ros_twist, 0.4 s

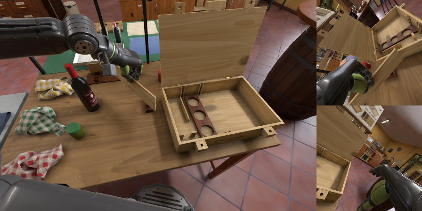R 404 -443 227, 41 4 -91, 90 11 41, 96, tips 15 -12 123, 21 106 124, 4 106 125, -13 107 122, -28 104 102. L 465 175 184, 14 12 -98, -67 75 0, 0, tips 17 -40 124, 21 -55 126, 4 -53 125, -13 -50 122, -28 -50 110. Base. Head 10 52. Camera 94 12 528, 61 11 -79, 17 -98 0

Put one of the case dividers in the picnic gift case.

right_twist: {linear: {x: 0.000, y: 0.000, z: 0.000}, angular: {x: 0.00, y: 0.00, z: 0.00}}
right_gripper: {position: 0.096}
right_thumb: {thumb_x: 0.000, thumb_y: 0.000, thumb_z: 0.000}
right_index: {index_x: 0.000, index_y: 0.000, index_z: 0.000}
right_middle: {middle_x: 0.000, middle_y: 0.000, middle_z: 0.000}
right_ring: {ring_x: 0.000, ring_y: 0.000, ring_z: 0.000}
right_little: {little_x: 0.000, little_y: 0.000, little_z: 0.000}
left_twist: {linear: {x: -0.105, y: -0.154, z: -0.007}, angular: {x: 0.00, y: 0.00, z: -0.52}}
left_gripper: {position: 0.000}
left_thumb: {thumb_x: 0.000, thumb_y: 0.000, thumb_z: 0.000}
left_index: {index_x: 0.000, index_y: 0.000, index_z: 0.000}
left_middle: {middle_x: 0.000, middle_y: 0.000, middle_z: 0.000}
left_ring: {ring_x: 0.000, ring_y: 0.000, ring_z: 0.000}
left_little: {little_x: 0.000, little_y: 0.000, little_z: 0.000}
cmd_vel: {linear: {x: 0.000, y: 0.000}, angular: {z: 0.000}}
head: {pan: 0.00, tilt: 0.00}
